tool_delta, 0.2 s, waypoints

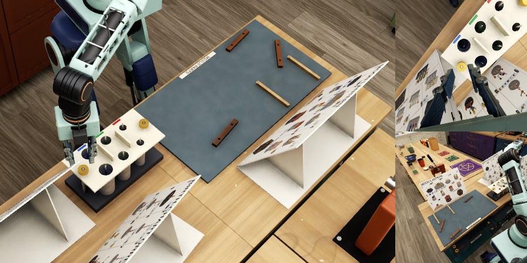R -173 1354 881, 0 100 1, 97 0 25, 35. Base. Camera 1539, 7 81 58, 100 -9 0

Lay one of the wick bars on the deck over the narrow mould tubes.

R499501505500500500500 B500500500
